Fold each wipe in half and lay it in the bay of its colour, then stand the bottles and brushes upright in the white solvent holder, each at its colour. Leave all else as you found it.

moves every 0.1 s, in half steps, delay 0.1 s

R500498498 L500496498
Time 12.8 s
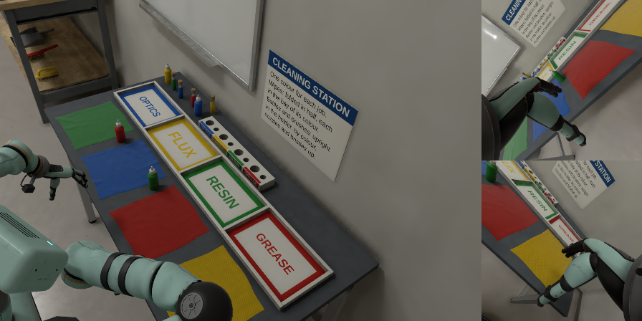C543 R453716367500600499580501561080t513490603i518589604m503590605e497650318 L384726444500600500420500440081t513510603i518411604m503411605e302705402

Le505512505
Le509526506
Le514534507
R504500497t500506501i500494501m500494500 L507498493t500494501i500506501m500506500
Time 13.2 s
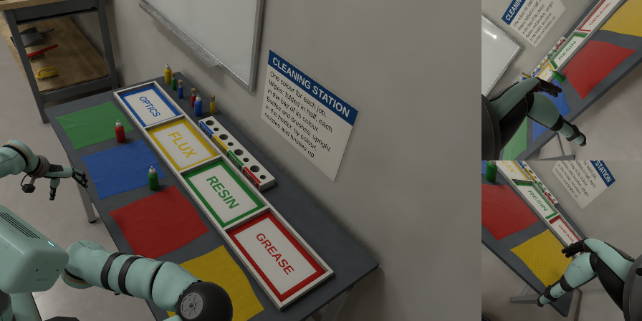C543 R453716367500600499580501561080t513490603i518589604m503590605e497650318 L385726444500600499420500440081t513510603i518411604m503411605e303708402

R509506496t500511501i500489501m500488500 L518502488t500489501i500511501m500512500
R518510496t500511501i500488501m500488500 L532506486t500488501i500512501m500512500
R524512497t500512500i500489500m500488500 L541508482t500488500i500511500m500512500
R526516499500502500500t500504500i500498500m500499500 L549510480500502500500t500496500i500502500m500501500
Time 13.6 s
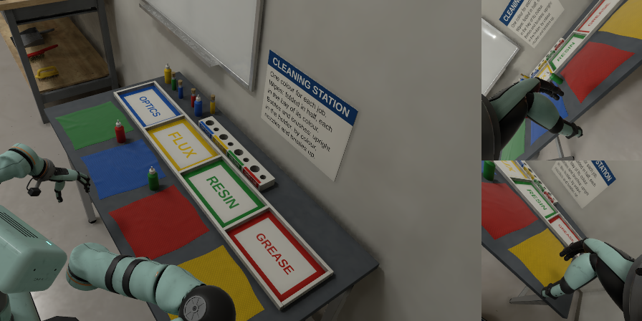C543 R456718367500600499580501560064t513501605i518577606m503578605e499651317 L390728442500600500420499439064t513499605i518423606m503422605e305710405

R528520498t501518500i500490500m500494500 L557512477t501482499i500511499m500506499
R534524497t500503500i500497500 L566516473t500497500i500503500m500505500
R540526498500502500500t500501500i500497500 L575518469502502498500t500499500i500503500m500505500
R542528498 L581518466i500499500
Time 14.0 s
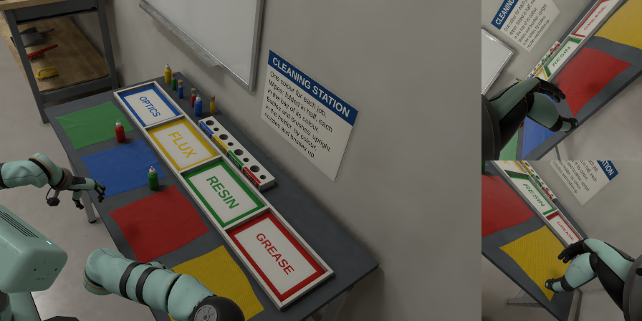C543 R463723367500600499580501560046t513511605i518569606m503571605e503655314 L403732437499600500420499440046t513488605i518431605m504429605e311704415

R542530498502502500500 L581518466500502498500
R538526498 L571516469
R530520498 L560514474500502498500e574420544
R526516497 L547510480e564466534
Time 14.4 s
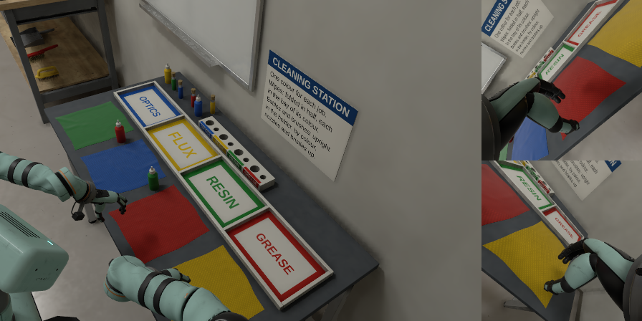C543 R473730368499600499581501559049t513509605i518570606m503570605e508660310 L420737431499600500419499441048t513491605i518431605m504430605e326688429

R528518498500502500500 L549510482
R535524499 L566516475e580622545
R543528500 L581518468500502498500e600648541
R543530500500502500500 L585520465500504500500e609610527
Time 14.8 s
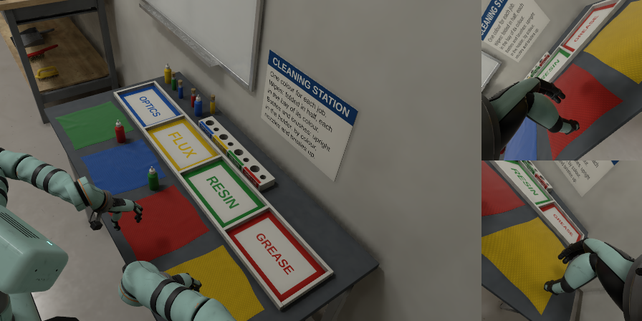C543 R480735368500600499582501558049t513509605i518570606m503570605e511663307 L433741426500600499419500442048t513491605i518431605m504430605e341694438

R545528499 L582518463e609580513
R542528498502502500500 L580518464
R540528496 L579518466500502498500
R540528498 L577518468
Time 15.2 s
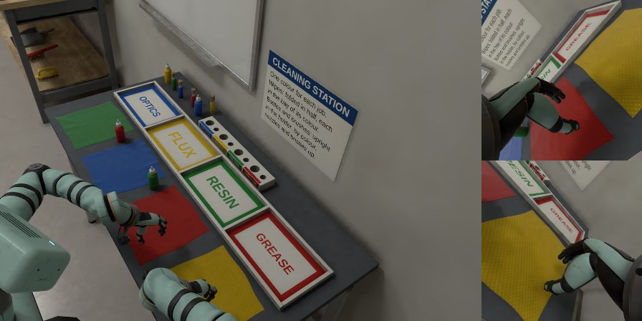C543 R490743368499600499582501557049t513509605i518570606m503570605e514669302 L452746419499600500418499443048t513491605i518431605m504430605e366713442

R541528500500502498500 L575520469500502498500
R539526500 L572520471
R535522499502502500500 L566516475
R530520498 L557514477500502498500
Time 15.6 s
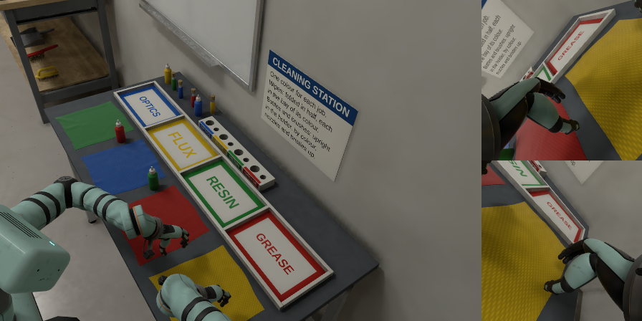C543 R499749369500600499583501556049t513509605i518570606m503570605e517674299 L469751413499600500417499444048t513491605i518431605m504430605e385721439

R526516499 L549512478
R520514500 L540510484
R516510499 L532508487
R512506500500502500500 L524504489
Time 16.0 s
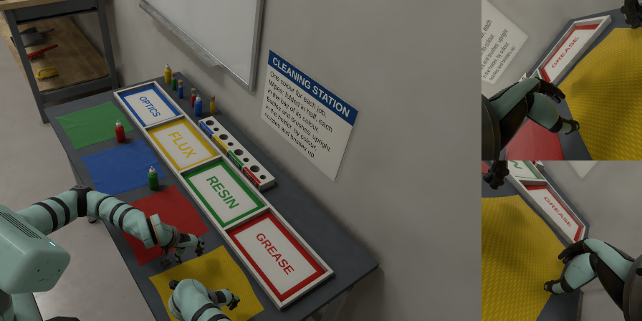C543 R504754369500600499583501555049t513509605i518570606m503570605e518677297 L480754409499600499416499445048t513491605i518431605m504430605e396725434

R508504498 L515500491
hold
L500498498
hold
hold
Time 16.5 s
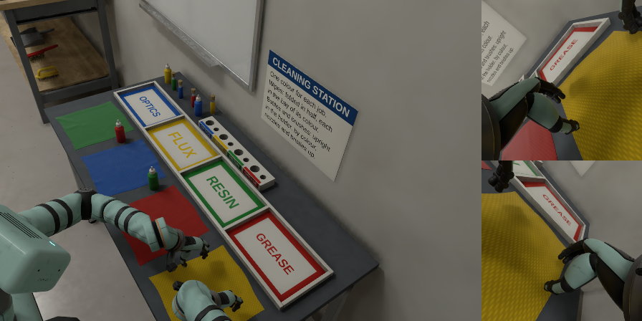C543 R506755369500600499584501555049t513509605i518570606m503570605e518678296 L483755408500600499417500445048t513491605i518431605m504430605e400726432

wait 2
R498494498 L498494498
hold
L498494498
L498496498
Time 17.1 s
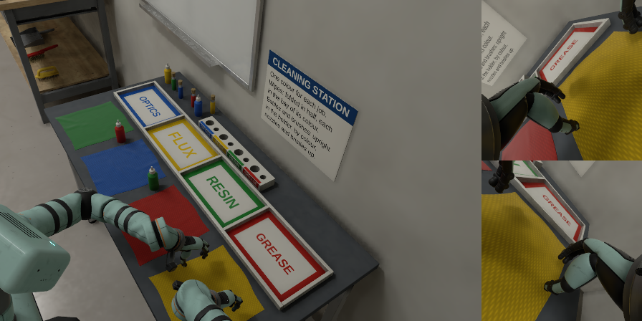C543 R506754369500600499584501555049t513509605i518570606m503570605e518678296 L483754408500600499416500445048t513491605i518431605m504430605e400726432

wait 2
R498504498 L498502498
R500510498 L498510498
R500518498 L500518500
R500522498 L500524500
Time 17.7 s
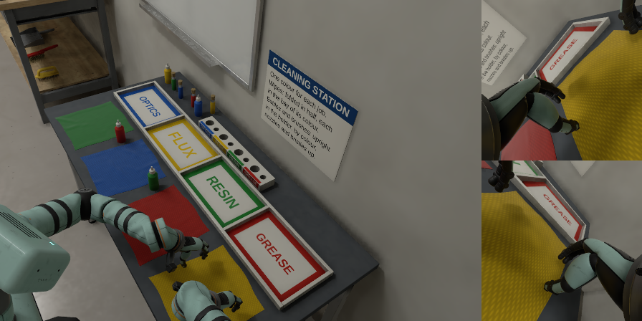C543 R506756369500600499584501555049t513509605i518570606m503570605e518679296 L482756408500600499417500445048t513491605i518431605m504430605e399726432

R502524498 L498524500
R500522498 L498524500
R500518498 L500520498
R500516498 L498516498
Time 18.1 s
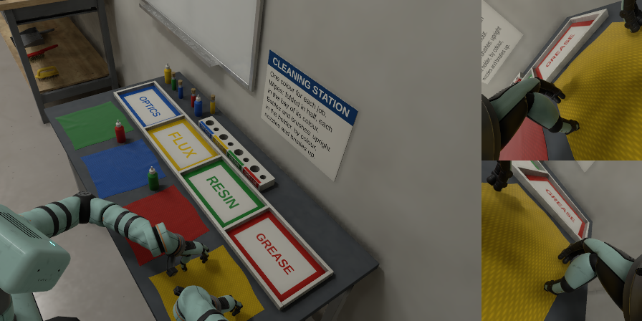C543 R506762369500600499584501555049t513509605i518570606m503570605e518683297 L483762408500600499417500445048t513491605i518431605m504430605e398729431

R500514498 L498514500
R500510498 L500510500
R500508498e502516498 L500506498
R500508498t500504500i500497500m500498500 L498510498
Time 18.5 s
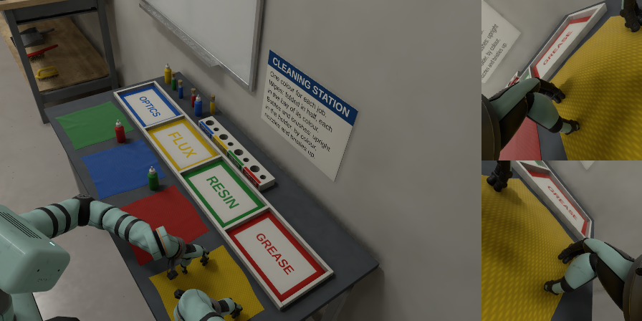C543 R506765369500600500584500555048t513509605i518570606m503570605e518685298 L483765408500600499417500445048t513492605i518431605m504431605e397731430

R500510498t500511499i500492499m500495500
Rt501519497i500487498m500492499 L500510500
Rt501517497i500489498m500493499 Lm500500501
Rt501512498i500494499m500492499
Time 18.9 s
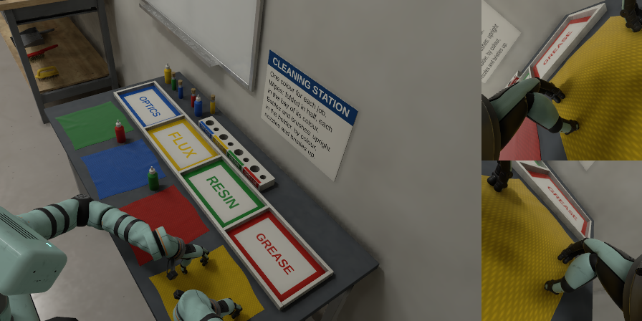C543 R506765368500600500584500555043t513512605i518564605m503570605e518686297 L483765408500600499417500445048t513491605i518430605m503430605e397731430

Rt500505500m500491500
Rt500500501i500501501
Rt500499500i500502501m500493500 Lt500499500i500499500
Rt500499500m500492500
Rt500498500m500493500
R497508496t500504500i500498500m500491500 Lt500496500i500504500m500503501
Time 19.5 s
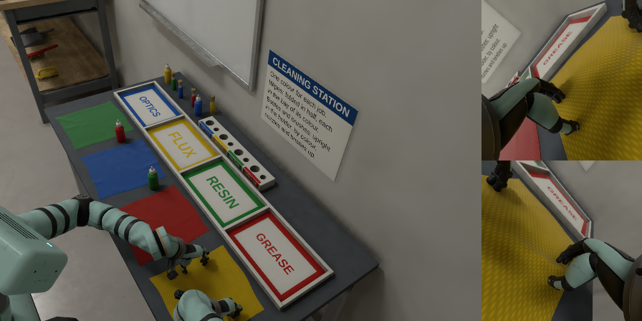C543 R507765369501600500584499555032t513519604i518559605m503568605e518686298 L483765408500600499417500445049t513492604i518431605m503431605e397731430

R497504496t501517496i500490498m500487498 L498506498t500495500i500505500m500505500
R497502495t503530489i499482494m501483496 L498504498
Rt504532485i499479492m501480495 L498502498i500505500m500500501
Rt503522489i499484493m500484496 Lt500499500i500505500m500499500
R498496498i500484493 Li500505500
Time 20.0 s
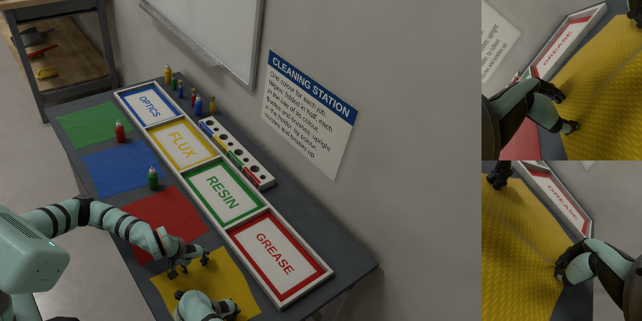C543 R507766368500600500584500555000t514537599i517548602m504553602e519686297 L483765408500600500417500445046t513491604i518433605m503432605e397731430

Rt504519490i502483493m500491498 Lt500501500i500505500
Rt504520488i503482492m501491497
Rt505522488i503480492m501489497 Li500506500
Rt505522487i502480491m501489496 L498504498t501489499i500507499m500503500
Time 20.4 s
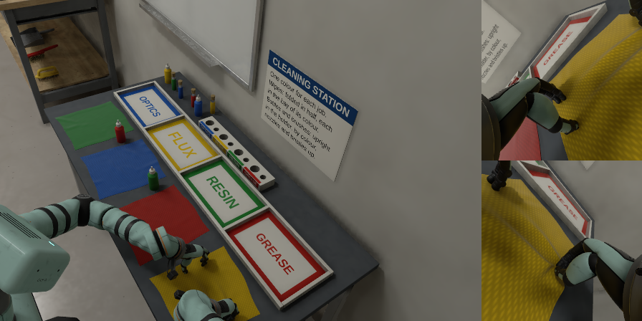C543 R506765368500600499584501555000t513538600i514549603m503550603e519686297 L483765408501600500417500445045t513490604i518435606m503431605e397731430

Rt504524487i500479490m500488496 Lt502473495i500517496m500508499
R500502498t503525485i499478489m500487495 Lt504461487i499527491m500514497
L498504498t504464485i499526490m500515496
Rt503526484i498477488m502487494 Lt502478489i499517493m500514497
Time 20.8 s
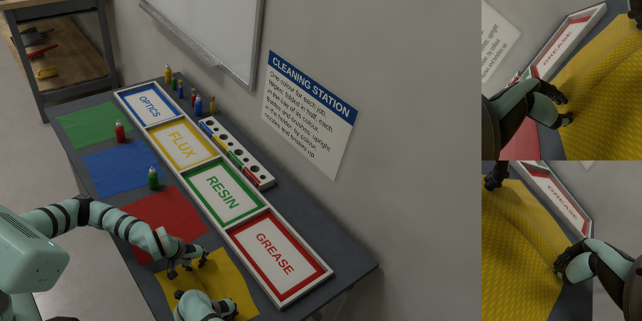C543 R507765368500600500584500555000t515537601i518548604m502549604e519686297 L483765408501600500417500445011t514468601i517450602m504438604e397731430

R500504498t503527484 L498502498t502481490i500517493m500509498
Lt503480489i501518493m500506499
Ri499477488 Lt504479488i502519492m500505499
R499506496t503527483i499476487 Lt503478488i499521491m500506499
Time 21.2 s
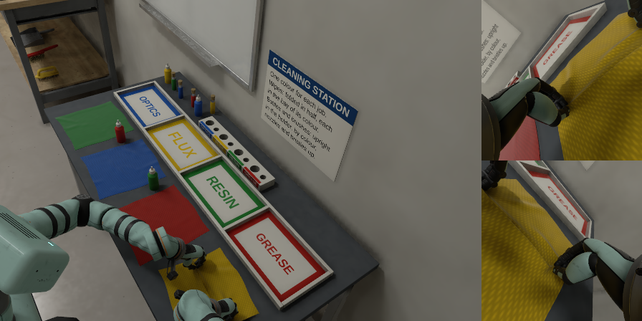C543 R507765369500600500584500555000t514537601i517548605m504548605e518686297 L483765408501600500417500445000t515464600i517452603m503450601e397731430

Rm500486493 L500506498t502476487m501507499
Rt503528483 Lt502476486i498522490m501507498
Lt502474485i498523489m501508497
Li498524488m500508497
R500506498 Lt503473484m500508497
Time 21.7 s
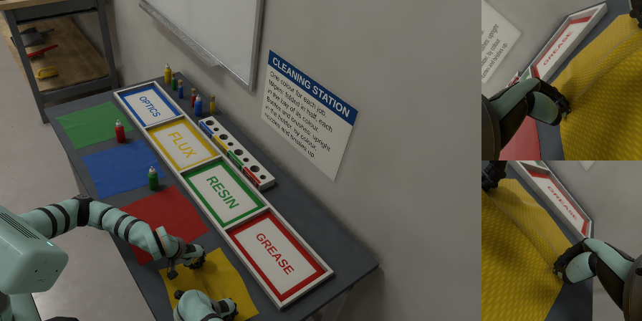C543 R506765369500600500584500555000t514537602i517548605m503548605e519686297 L483765408501600500417500445000t515464601i518453604m504453603e397731430

Li499525488
Lt503472483i498525487m500508496
R500504498 L497506496
R500498498 L497500496i498525486m500509496
R500490498 L498492498
R499480496 L497484496t503471482i498526486
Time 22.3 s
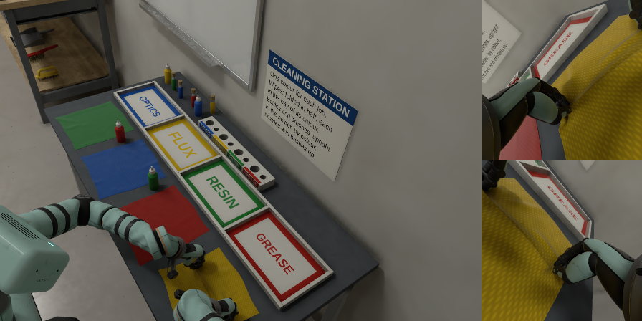C543 R507765369500600499584501555000t514537602i518548605m503548605e519686297 L483764408500600499417500445000t516464602i518453605m503455602e397731430

R497470496i498475486 L497474496
R496464499 L498464498502500500500t502472483i497527486m501505498
R498462500 L498460498i497528485
R500460498t503529482i498475487 L498458500m500505498
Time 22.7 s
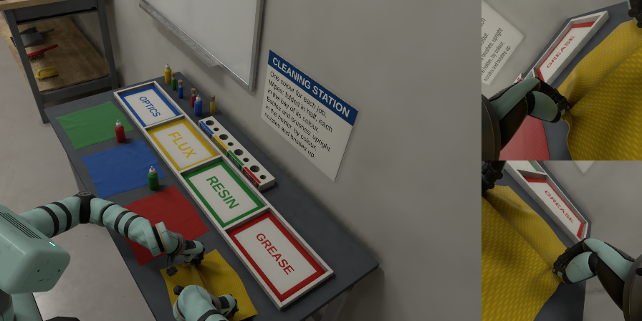C543 R506758368500600500584501555000t515537602i518548605m503548605e519682296 L483759408500600500416500445000t515457599i518457605m504459601e398729431

R500454498 L498454500t503477485m500505498
R498452498i498475486m501486493 L500450498i497525486
R500450498 L500450498t504476484
R500450500i498474486 L498450498i496527485m501506497
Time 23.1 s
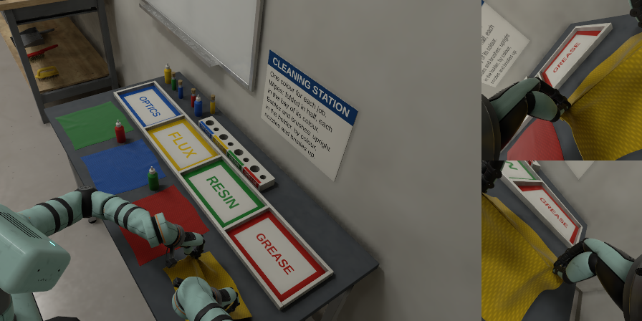C543 R507749368500600500584500555000t514538601i517547605m501545604e518676294 L483749408500600500416500445000t514457600i519456606m504460602e400724433

R498450500t505521486m502494497 L500450498
R500450502t506517488i499485491 L502448502
R503450504t506517488m502493497 L502450502t503475483
R505454503 L502452502
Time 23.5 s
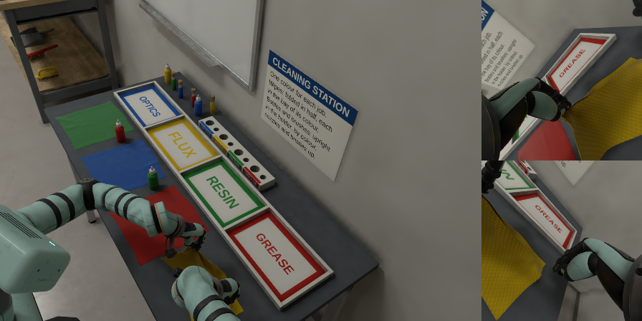C543 R507738369500600499584501555000t512548597i517536601m503540602e517669292 L483738409500600500416500445000t516458600i519455606m506460602e403717435

R504458501 L505456503
R504464501t506518488 L505464503
R503470504t505514492i499488494m502496498 L502470502
R502476502t504508497i500493496m501498499 L500478502
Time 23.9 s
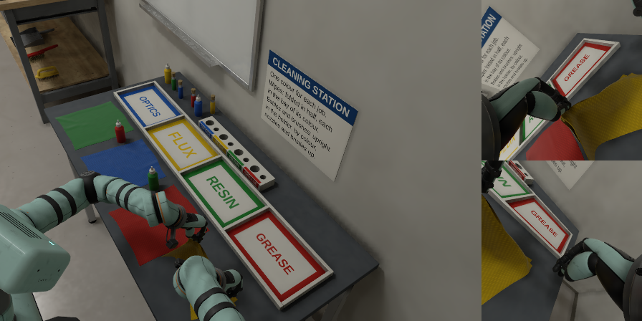C543 R508730370499600499584501555000t511548597i517537601m503538602e516664290 L484730409500600500416500445000t516458601i519455606m506460602e406711436

R502484500t502501501i501497498m501499500 L500484500
R500492500t501494504i502503500m500501501 L500490498
Rt500487506i502507502m500503502
R498498498
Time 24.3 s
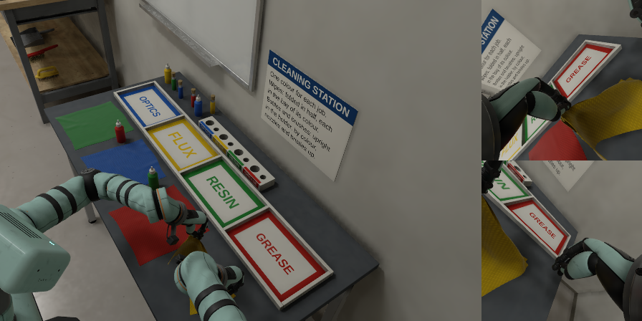C543 R509727370499600499584501555000t513548599i519540602m504540604e516663290 L485727410500600500416500445000t516458601i519455606m506460602e407709436

Rt498487505i501503502
Rt498488504
R500496498i501502502 L498496498
Ri501502501
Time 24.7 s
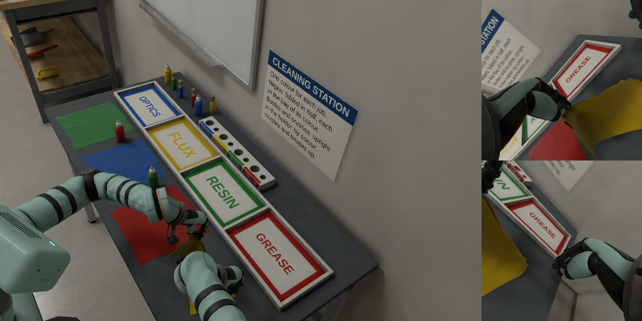C543 R509727370500600499584501555000t512547600i520542603m503540604e516663290 L485727410500600500416500445000t516458601i519455606m506460602e407709436

Rt497488503i501502501
hold
hold
hold
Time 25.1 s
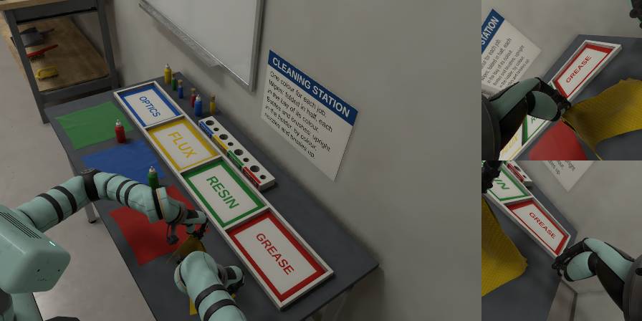C543 R509727370500600499584501555000t513545599i520541603m503540604e516663290 L485727410500600500416500445000t516458601i519455606m506460602e407709436

Rt496489504i502503502m499503502
hold
hold
Ri501503501
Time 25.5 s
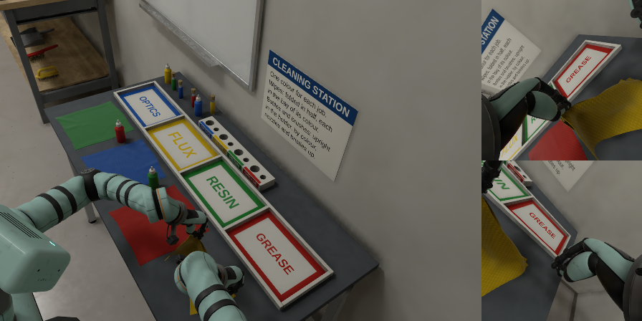C543 R509727370500600499584501555000t512544599i521542605m503539604e516663290 L485727410500600500416500445000t516458601i519455606m506460602e407709436

Rt496490503
hold
hold
Rm500503501
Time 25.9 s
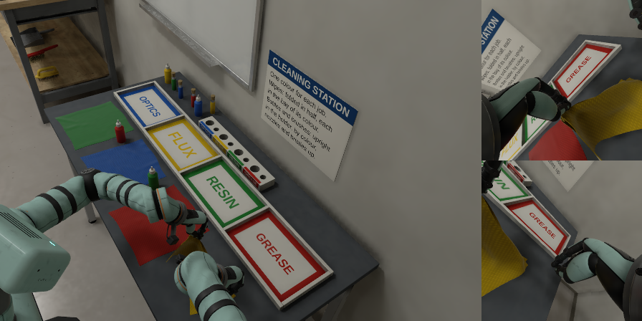C543 R509727370500600499584501555000t512540600i522545605m503540604e516663290 L485727410500600500416500445000t516458601i519455606m506460602e407709436

Ri499499500
Ri498499499
Ri498498499
hold
R498500500t498493503i499505502m500506502
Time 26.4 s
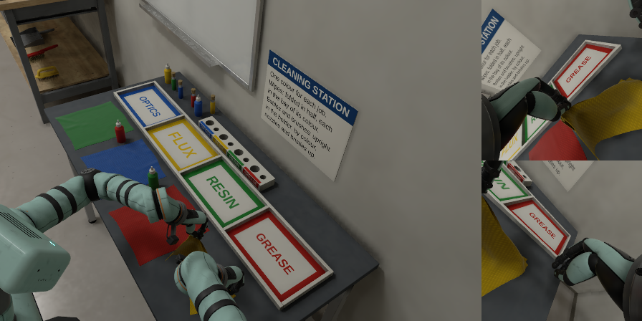C543 R509727370499600499584501555000t510535602i520543605m503543605e516663290 L485727410500600500416500445000t516458601i519455606m506460602e407709436

R498504502502498502500t498474504i501523504m499522503
R499506504505498505500t500460501i500540501m500540501
R499508504507498505500t502462497i500538497m501539498
R497512507509498504500i497524495
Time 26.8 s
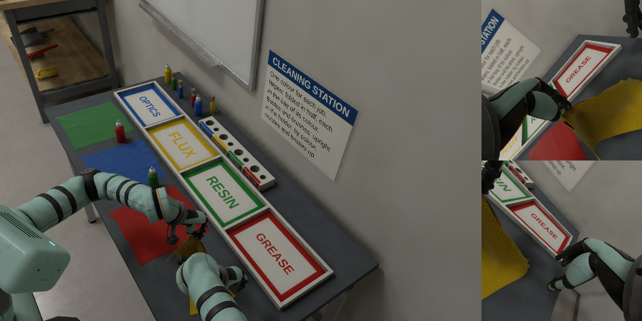C543 R509729371497600502583501555056t508505606i521573608m502572609e516664289 L485727410500600500416500445000t516458601i519455606m506460602e407709436

R498514509509498506500t502490497
R498516511510496508500t502497499
R498518511512496508500
R498518511512496508500
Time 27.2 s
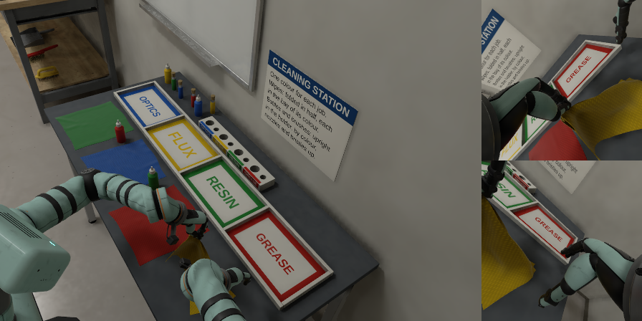C543 R508733374492599509582502557080t511489603i518586605m503589606e518669288 L485727410500600500416500445000t516458601i519455606m506460602e407709436

R498518509512496508500
R500518510512496508500
R500518510512496508500t501500501
R498518511512496508500
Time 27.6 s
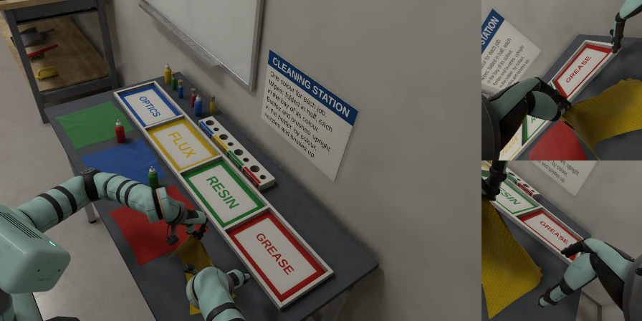C543 R508737377485598517580502560080t511489603i518586605m503590606e519675286 L485727410500600500416500445000t516458601i519455606m506460602e407709436

R498518511512496508500
R498518511512496508500
R498518513512496508500
R498520513512496508500
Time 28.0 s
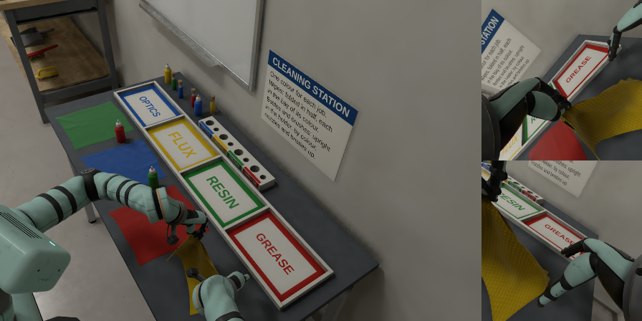C543 R508742380479595525578501563080t512489603i518586605m503590606e521681285 L485727410500600500416500445000t516458601i519455606m506460602e407709436

R498520511512496508500i500503499
R498516509509498506500
R499514506509498506500
R499512506509498504500
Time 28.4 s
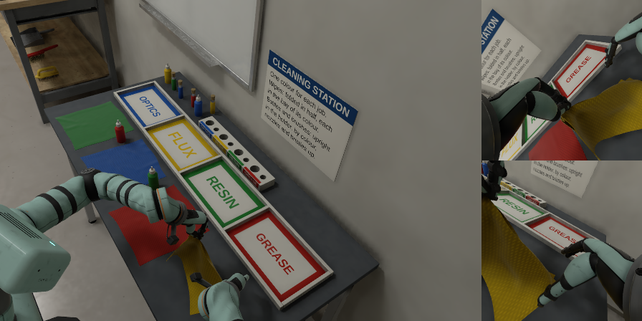C543 R508746382473591531576501565080t513489603i518587605m503590606e521688284 L485727410500600500416500445000t516458601i519455606m506460602e407709436

R499508506507498505500
R497506505505498503500
R496504503504498501500
R498502500502500502500
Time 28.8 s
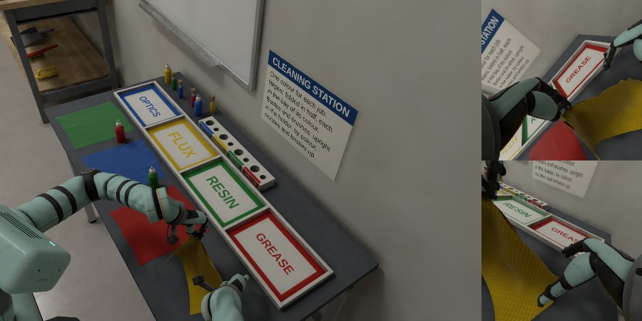C543 R508749384470589535575500566080t513489603i518588605m503590606e521692283 L485727410500600500416500445000t516458601i519455606m506460602e407709436

hold
hold
R496504503
R493512505
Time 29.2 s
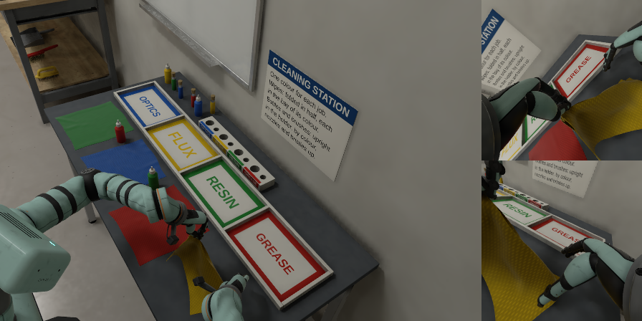C543 R508749384469588535575500566080t513489603i518588605m503590606e521692283 L485727410500600500416500445000t516458601i519455606m506460602e407709436

R489520508
R488526511
R488528511
R488526511
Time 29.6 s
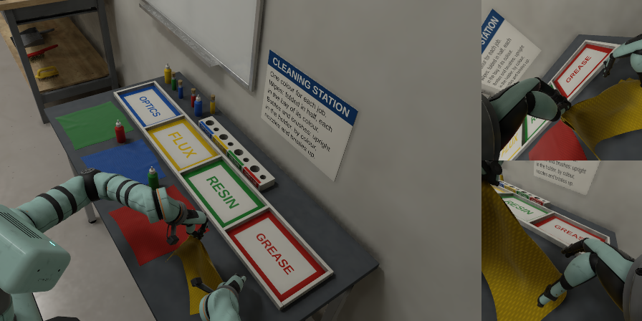C543 R506755386469588535575500566080t512489603i518588605m503590606e521696285 L485727410500600500416500445000t516458601i519455606m506460602e407709436

R489522508
R489518506
R493512505
R495508503
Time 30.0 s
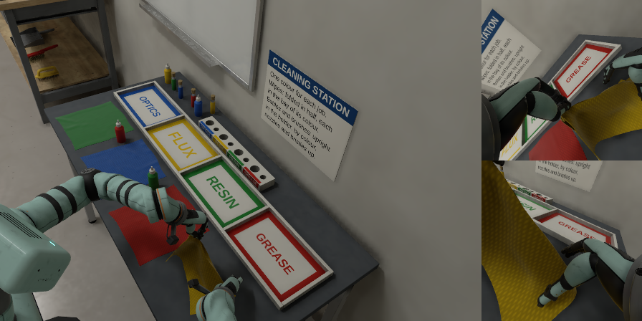C543 R504760389469588535575500566080t512489603i518588605m503590606e520701288 L485727410500600500416500445000t516458601i519455606m506460602e407709436

hold
hold
hold
Rt500507502i500495501m500495500
Ri500495501
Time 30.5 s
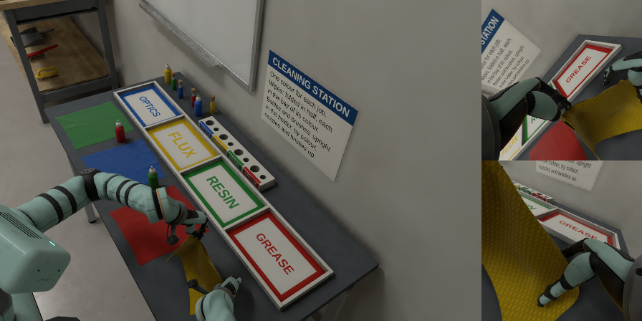C543 R504761389469588535575500566080t512490603i518587605m503589606e519702289 L485727410500600500416500445000t516458601i519455606m506460602e407709436

Rt500505501i500497500
Rt500503500i500501499m500496500
Rt500503500m500496500
Rt500502500i500504499m500496500
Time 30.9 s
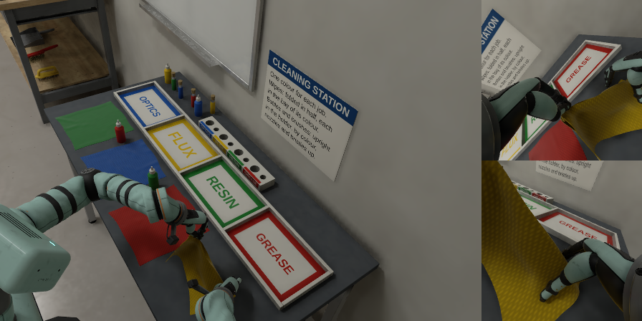C543 R504761389469588535575500566073t512496605i517579607m504583606e519702289 L485727410500600500416500445000t516458601i519455606m506460602e407709436

Rt500501499i500508498m500496500
Rt500501499m500496500
R498498500t500503500m500495500
Rt500505500m500495500
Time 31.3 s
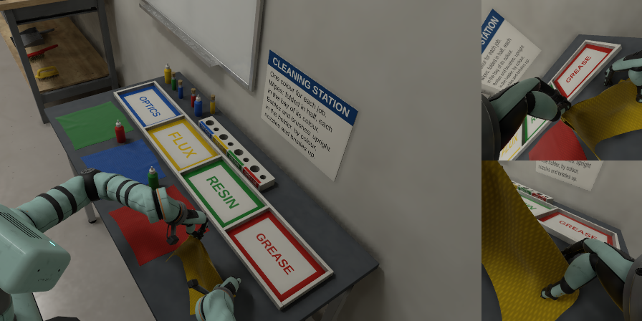C543 R504761389469588535575500566070t512499605i517586605m504578605e519702289 L485727410500600500416500445000t516458601i519455606m506460602e407709436

Rm500495500
Rt500504500m500495500
Rt500504500m500495500
Rt500504500m500495500
